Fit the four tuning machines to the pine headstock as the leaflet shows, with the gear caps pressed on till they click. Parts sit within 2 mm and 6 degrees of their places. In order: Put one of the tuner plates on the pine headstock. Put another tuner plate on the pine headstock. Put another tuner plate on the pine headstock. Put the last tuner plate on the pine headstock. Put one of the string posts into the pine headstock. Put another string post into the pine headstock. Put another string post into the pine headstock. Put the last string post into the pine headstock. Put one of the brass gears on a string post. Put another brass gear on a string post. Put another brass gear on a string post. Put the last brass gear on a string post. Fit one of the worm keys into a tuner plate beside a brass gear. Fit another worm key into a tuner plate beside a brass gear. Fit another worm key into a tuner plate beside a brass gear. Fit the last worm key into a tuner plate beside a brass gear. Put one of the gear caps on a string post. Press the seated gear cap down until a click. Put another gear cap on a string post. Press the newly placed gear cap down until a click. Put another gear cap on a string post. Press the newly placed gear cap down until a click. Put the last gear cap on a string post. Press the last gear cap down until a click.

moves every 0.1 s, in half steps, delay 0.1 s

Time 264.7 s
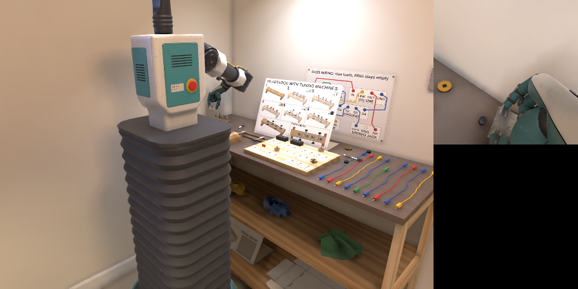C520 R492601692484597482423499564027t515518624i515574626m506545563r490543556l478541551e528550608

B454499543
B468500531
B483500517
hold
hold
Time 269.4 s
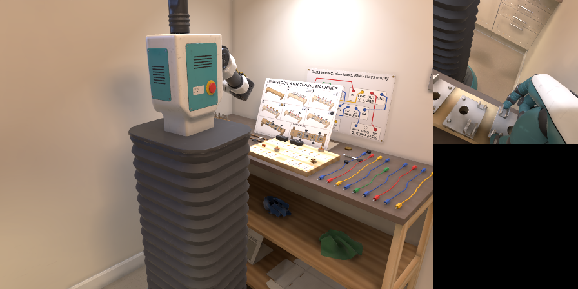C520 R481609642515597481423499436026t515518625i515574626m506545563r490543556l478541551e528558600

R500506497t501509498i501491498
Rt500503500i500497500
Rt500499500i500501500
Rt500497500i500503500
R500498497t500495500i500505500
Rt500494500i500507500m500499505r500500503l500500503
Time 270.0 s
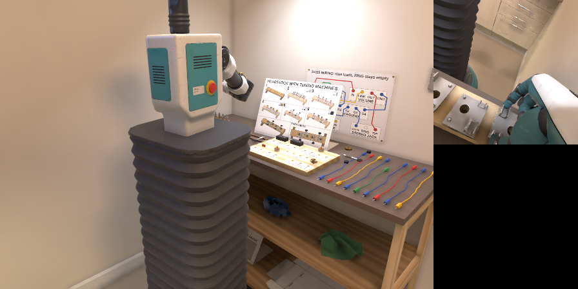C520 R481610641515597481423499436030t515515625i515577625m506545563r490543556l478541551e528559600

Rt500497500i500505500m500498507r500499504l500499503
Ri500502500m500498507r500498507l501498506
Rm500500506r500499504l500499504
Ri500499500r500500504l500500503
Rm500501503r500500502l500500502
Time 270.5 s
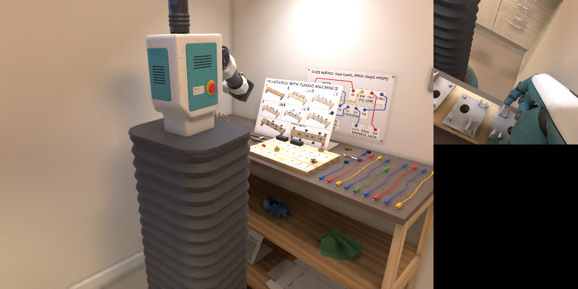C520 R481611641515597481423499436036t515512625i515582626m506543572r490541563l478540557e528559600

Rr500500502
Rr500500502
Rl500500501
R499482498t500511500i500488500r500499501l501499501
R500454500501502502500
R504440512501510502500t500511500i500488500
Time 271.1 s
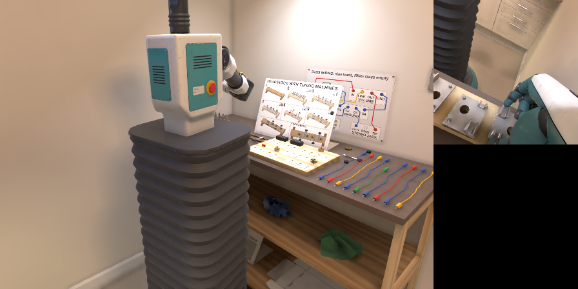C520 R481607642514597481423499436024t515519625i515573626m506544574r490540566l479539559e529556600

R511448530504524502500t500511500i500502500
R513466546504536502500t500503499i500495499
R515480552505540503500t500503500i500494500
R515490552505540503500t500503500i500494500
R515494549507538502500t500501500i500498500
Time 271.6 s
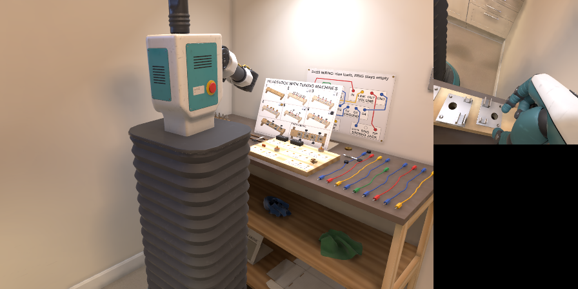C520 R484599653507598482408499460012t515527625i515565626m506544574r490540566l479539559e534547602

R515496549507538502500t501506499i501495499m500500499
R515496549507538502500t500501500i500499500m499500500
R514496550506538501500t500504499i500495499m500500499
R513496549507538499500t500499500i500501500m500500501
R513496549507540499500i500501500
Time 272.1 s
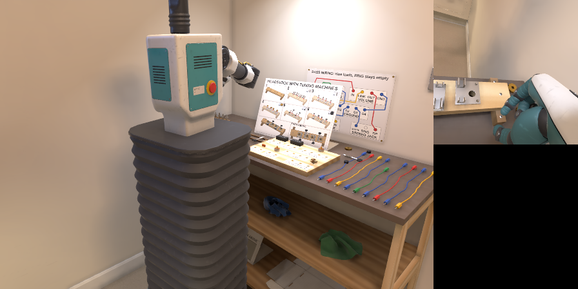C520 R488599667500599485400499493006t515532624i516561625m506544574r490540566l479539559e535544603

R514496547507538499500
R513496549507538499500
R513498549507538499500
R513498549506538498500
R511496547508538497500
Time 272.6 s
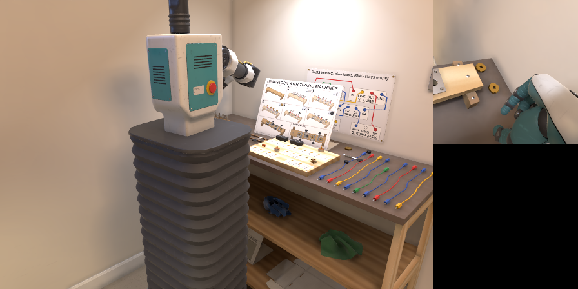C520 R491599680497600490404500527008t515530624i516563625m506544575r490540566l479539559e535544603

R511496547508540497500
R513496549508538497500
R513498549506538498500
R511498547506538498500
R511502547506538495500
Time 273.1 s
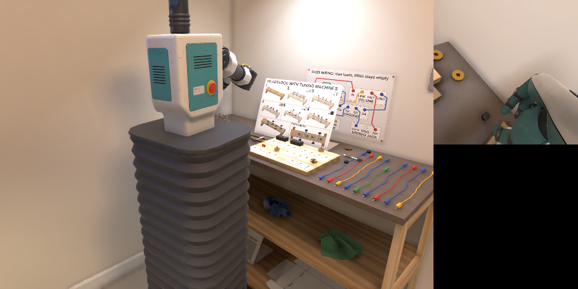C520 R495600694497600496418500558008t515530624i516563625m506544575r490540566l479539559e531547604

R513506549506538495500
R509514541505532496500
R507524528503524495500
R503526513502514496500
hold
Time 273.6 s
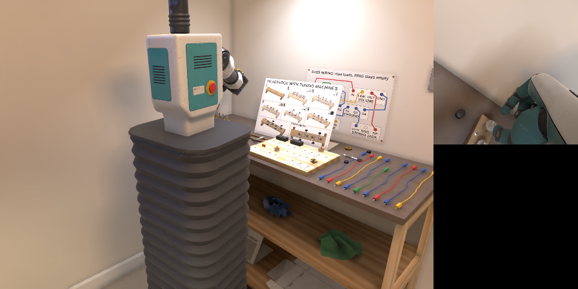C520 R497605703500600499435501576008t515530624i516563625m506544575r490540566l479539559e520552606

R499502496
hold
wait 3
R501494494
hold
hold
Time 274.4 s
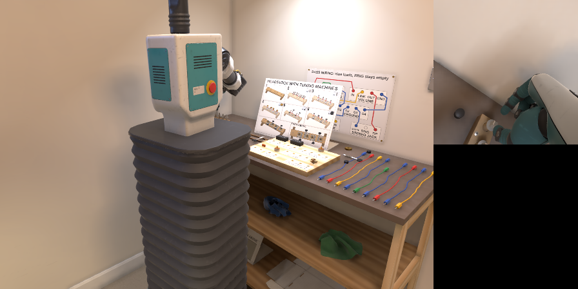C520 R497605704500600500435500576008t515530624i516563625m506544575r490540566l479539559e520552606

R499496493
hold
hold
R502506493
R505516493501498502500
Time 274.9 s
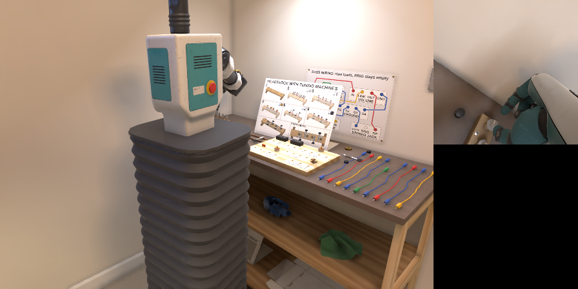C520 R497605703500600500435500576008t515530624i516563625m506544575r490540566l479539559e520553606

R502522493
R499518496
R498514494
R499508496
R501502494
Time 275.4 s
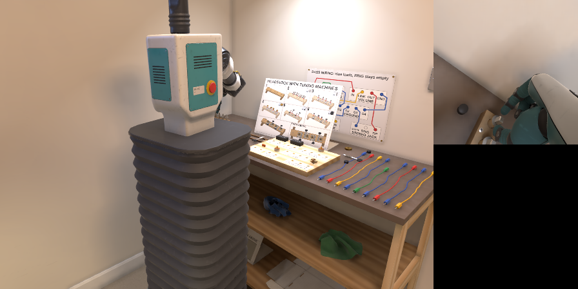C520 R498611703500600500434500576008t515530624i516563625m506544575r490540566l479539559e518554606

hold
hold
Rt500504500i500496500
hold
Rt500504500i500496500
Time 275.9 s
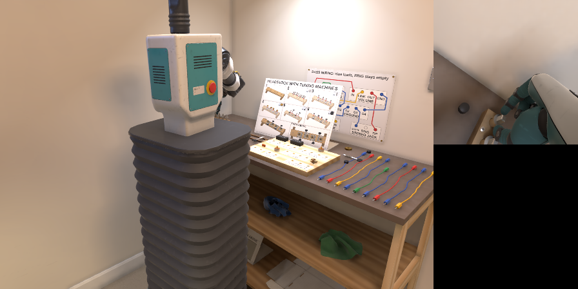C520 R498612703500600500434500576006t515532624i516561625m506544575r490540566l479539559e518554606

Rt500504500i501496500
Ri501496500
Rt499504500i500496500
Rt500502500i500499500
Rt500503499i500496499m500500499
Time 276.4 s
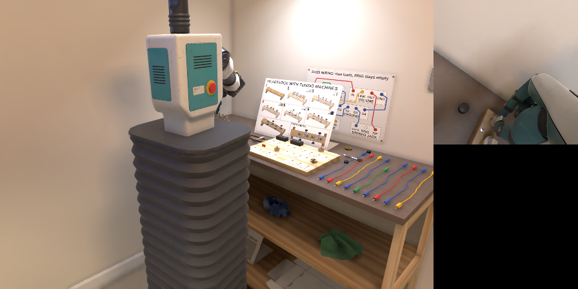C520 R498612703500600500434500576000t515536624i516557626m506544575r490540566l479539559e518554606

Rt501507497i501492497m500500497r500500498l500501498
Rt501510496i502489495r500500497l501500497
Ri502490496m500500497r500500497l501500497
R498494494t501511497i502490497m500500497r500500497l501500497
Rm500500497r500500497
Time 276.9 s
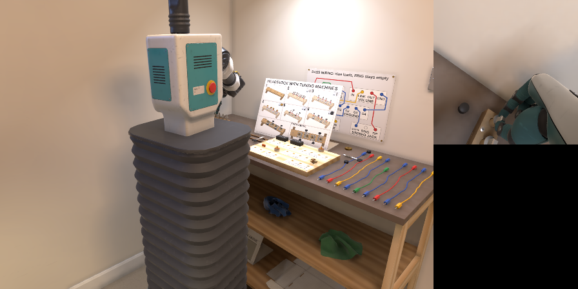C520 R498612703500600500434500576000t515537624i517555625m506544571r490540563l479539556e518554606

Rm500500497r500500497l500500498
Ri501489496m500500497r500500497l500500498
hold
R501480494m500500497r500501497l500501498
R501452494
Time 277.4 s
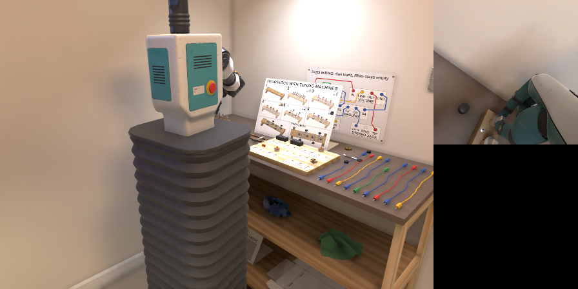C520 R498612703500600500434500576000t515537624i516556625m506544567r490540559l479539553e518554606

R494426489502498499500
R482412474502492499500m500501497r499501499l500501499
R461422454500482500500
R441450435500472500500
R425476421498466501500t502510497r500502499l500501499
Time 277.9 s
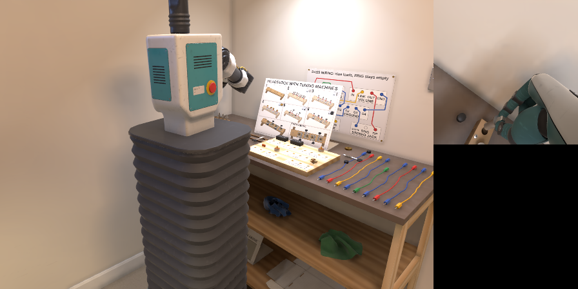C520 R492595698500600501428500570000t515537624i516556625m506545563r490541557l478541551e532547603

R420490415498462501500
R419494416498462501500
R420496418498462501500
R419494416498462501500
R420494418498464501500
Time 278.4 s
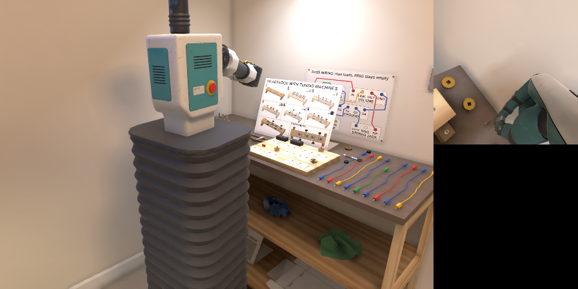C520 R472593678500600501410500543000t515537624i516555625m506545563r490543556l478542550e539544601

R420494418500464500500
R421492419500464500500
R430492428500466500500
R441494442498472501500
R462496461498482501500
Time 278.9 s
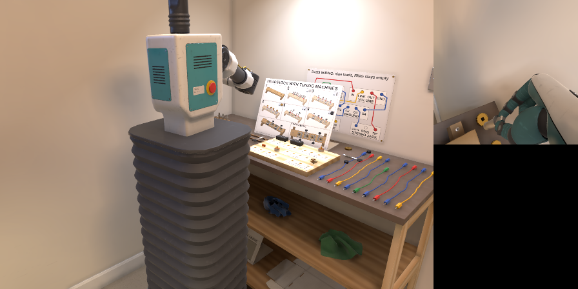C520 R453592658500600501401500514000t515537624i516555625m506545563r490543556l478542550e532555600

R482496481
hold
hold
hold
hold
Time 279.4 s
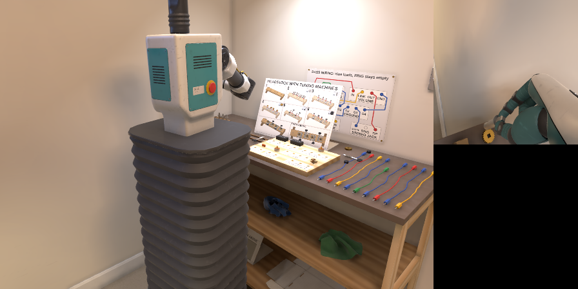C520 R450592655500600500400500508000t515537624i516555625m506545563r490543556l478542550e530557600

hold
R498498501
hold
hold
hold
hold
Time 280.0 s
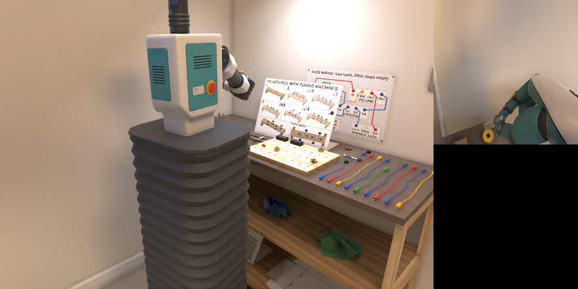C520 R450593656500600500400500508000t515537624i516555625m506545563r490543556l478542550e529557600

B501500494
B504501484
B508502471
B511503460
R496498498 B514503450
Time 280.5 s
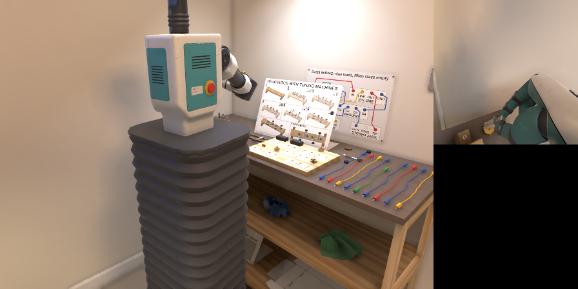C520 R457592657500600500401500514000t515537624i516555625m506545563r490543556l478542550e534557596

B516503441
B518503433
B520504426
B522504422
B523504419
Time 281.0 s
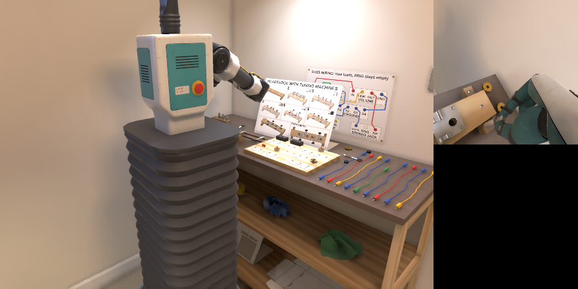C520 R486593661500600500407500537000t515537624i516555625m506545563r490543556l478542550e548557583

B523504417
B522504418
B522503420
B520503426
B519503431
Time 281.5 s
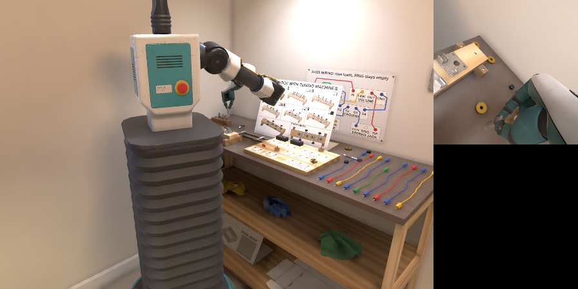C520 R523593656500600500421500562000t515537624i516555625m506545563r490543556l478542550e560557563

B516503441
B514503449
B511503459
B508502471
B504501483
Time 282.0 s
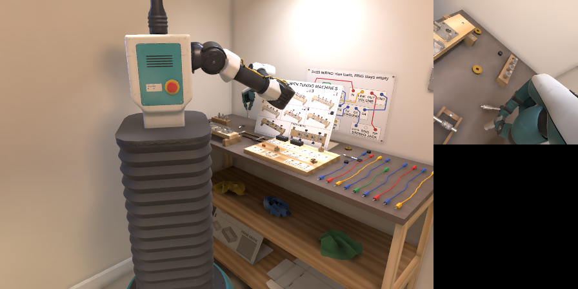C520 R545593647500600500434500575000t515537624i516555625m506545563r490543556l478542550e564557551

hold
hold
hold
hold
R469496499
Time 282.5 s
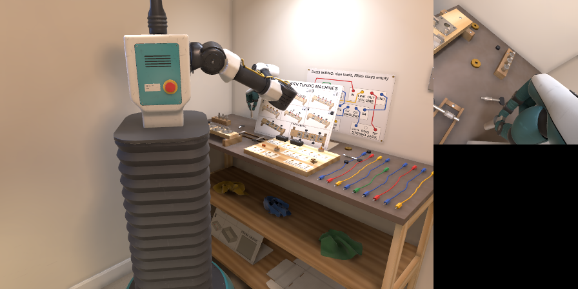C520 R547593645500600500436500577000t515537624i516555625m506545563r490543556l478542550e564557550

R437496501
R406496500
R392494501
R385494499
R383494500
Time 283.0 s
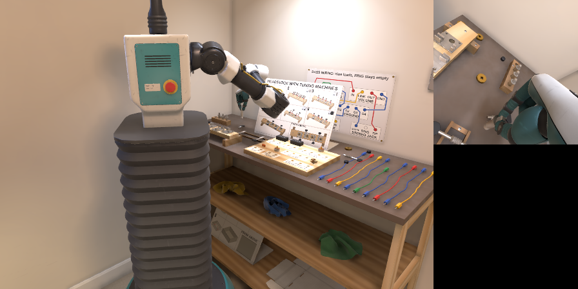C520 R528592646500600500436500577000t515537624i516555625m506545563r490543556l478542550e551572555

R383494500
R384494502
R383494500
R383496500
R385498499
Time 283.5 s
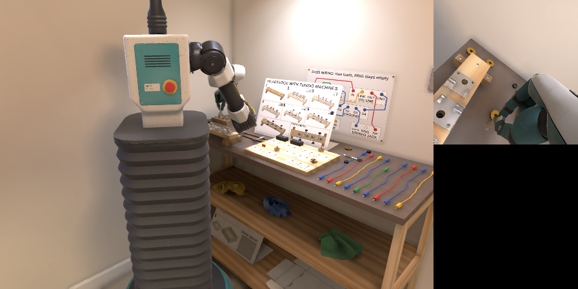C520 R499592646500600500436500577000t515537624i516555625m506545563r490543556l478542550e515589565

R389504498
R418520499499498498500
R450530498
R480524498
hold
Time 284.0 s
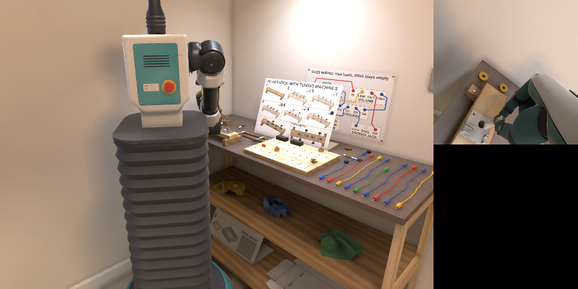C520 R479597646500600499435501576000t515537624i516555625m506545563r490543556l478542550e489592565

hold
hold
hold
R497502500507504502500
R497506500508508504500
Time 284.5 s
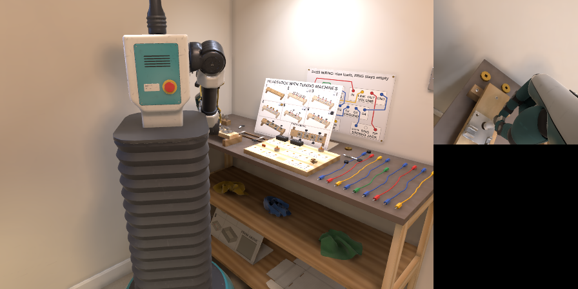C520 R479597646500600500435500576000t515537624i516555625m506545563r490543556l478542550e489592564

R499510498505506503500
R499508498504502502500
R499510498
R498508497
R499504498
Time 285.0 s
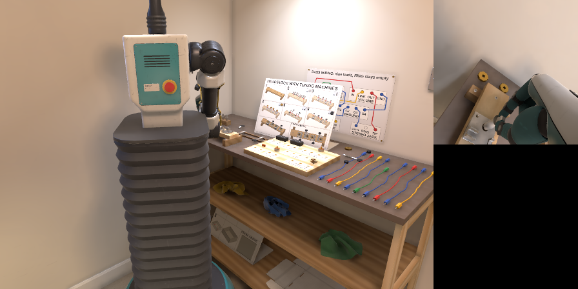C520 R479600647498600504438495578000t515537624i516555625m506545563r490543556l478542550e489594561

hold
hold
hold
R498508497
R498522497
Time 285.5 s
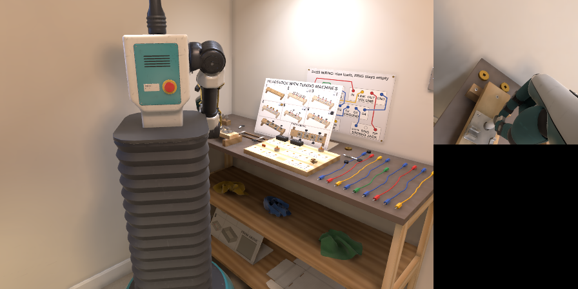C520 R479602647498600504438495578000t515537624i516555625m506545563r490543556l478542550e490594560

R496530498
R497528500
R499522498
R499516498
R499510498
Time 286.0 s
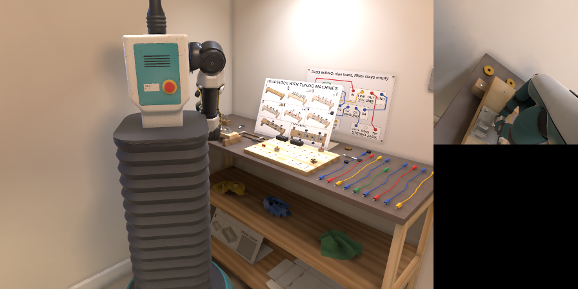C520 R479609647498600504438495578000t515537624i516555625m506545563r490543556l478542550e490596557

Rt501508497i501492497
Rt500503499i500497499
Rt500499500i500501500
Rt500497500i500503500
Rt500495500i499505500
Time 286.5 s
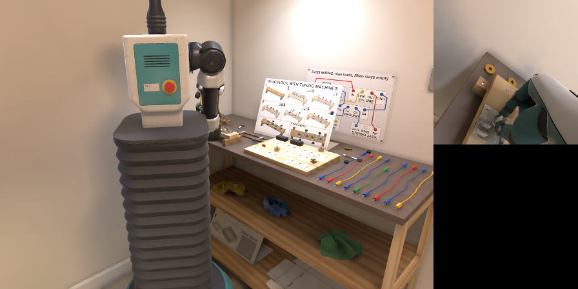C520 R479610647498600504438495578001t515535624i516557626m506545563r490543556l478542550e490596557

Rt500494500i499507500m500499505r500498504l500498504
Rt500497500i499505500m500499504r500499504l500499503
Ri500502500m500499507r500498507l501498506
Rm500500504l501499503
Rm500501504r500500503l500500502
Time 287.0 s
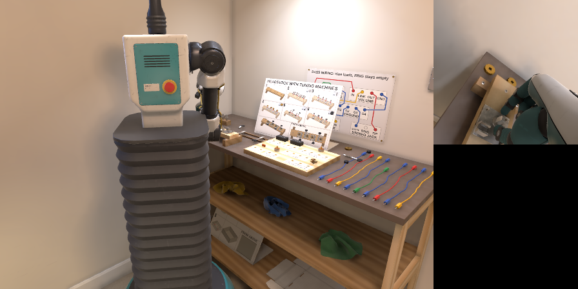C520 R479609647498600504438495578007t515531624i515563625m507544569r490541563l479539556e490596557

Rm500500502r500500502l500500502
Rm500500502r500500502l501499502
Rm500500502l501499503
Rm500500502r500500502
R499484498t500499500
R498460501m500500501
R508444519
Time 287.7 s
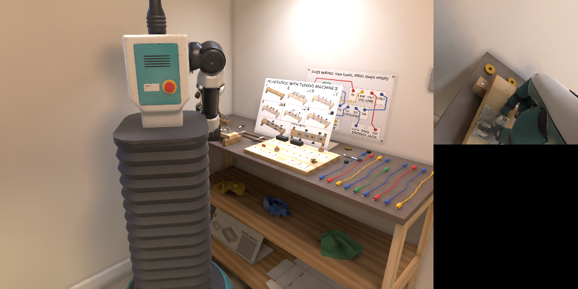C520 R479608647498600504438495578008t515531624i516563625m507544573r490541566l479539560e490595558

R521446550499500498500
R535462577497498500500
R544478592497498500500
R547492595499498498500
R544496595
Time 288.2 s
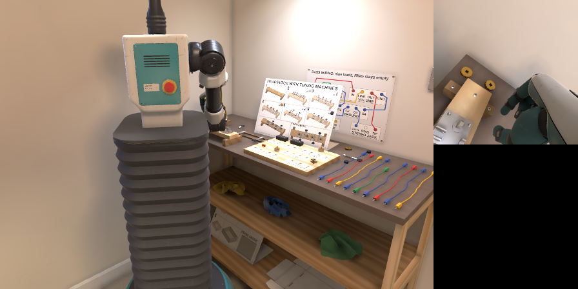C520 R487599663498600502437497578008t515530624i516563625m507544574r490541566l479539560e499585577

R543498593499498498500
R544498595
R540500586
R534502575502500499500
R528506565500498497500
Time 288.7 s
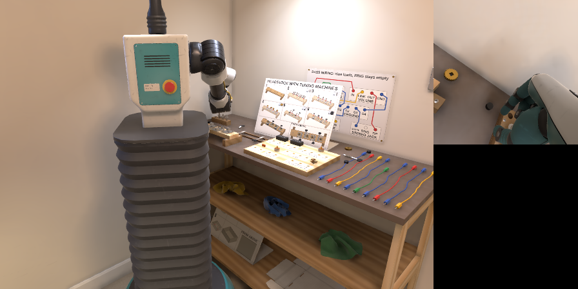C520 R498600687499600500436499577008t515530624i516563625m507544574r490541566l479539560e503566595

R522512551
R514526534
R506528518
R501516504
hold
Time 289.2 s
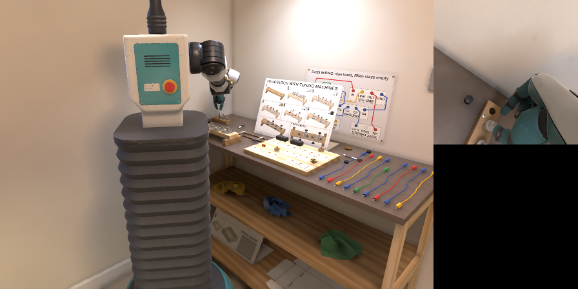C520 R503605697500600500435500576008t515530624i516563625m507544574r490541566l479539560e503552603

hold
R498496497
hold
hold
hold
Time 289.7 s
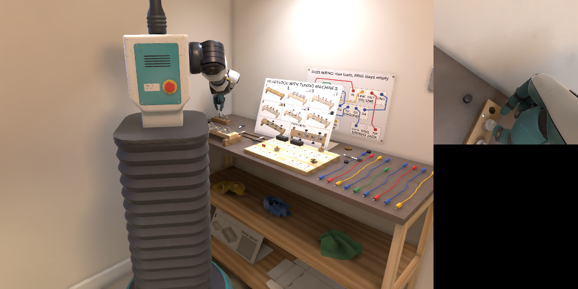C520 R503605697500600500435500576008t515530624i516563625m507544574r490541566l479539560e503552603

hold
hold
R498494494
hold
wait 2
R501510494
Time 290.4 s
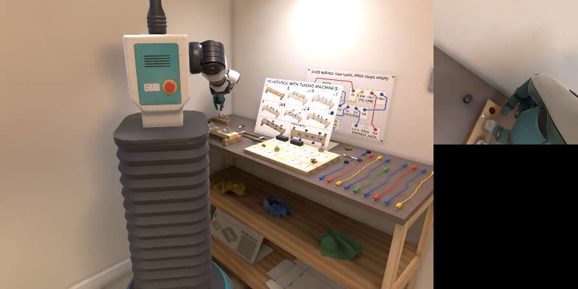C520 R503605697500600500435500576008t515530624i516563625m507544574r490541566l479539560e503553602

R502522493500498500500
R501528492
R499520496
R498514497
R498506497
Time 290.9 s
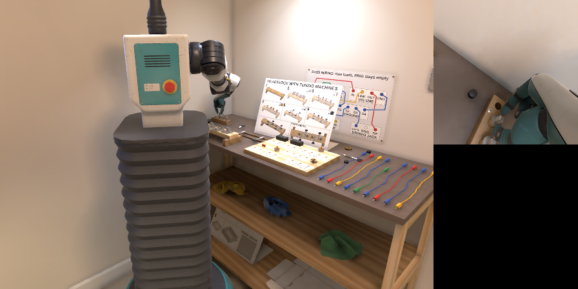C520 R503611696500600500435500576008t515530624i516563625m507544574r490541566l479539560e503552603

R498500497
hold
hold
Rt500505500i500495500
hold
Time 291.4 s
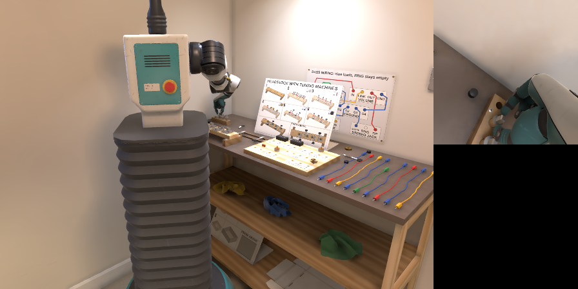C520 R503612696500600500435500576007t515531624i515562626m507544574r490541566l479539560e503551603

Ri500495500
Rt500504500i501494500
Rt500504500
Rt500504500i501494499
Rt501503499r500500499
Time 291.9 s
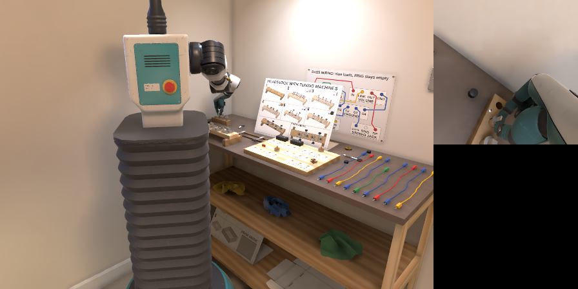C520 R503612696500600500435500576000t515536625i516556626m507544574r490541566l479539560e503551603

Rt501507498i501492497m500500498r500500498l500501498
Rt501511496i502488495m500500497r500500497l501500497
Rm500500497r500500497l501500497
Rt501512496i502488496m500500497r500500497l501500497
Rm500500497r500500497
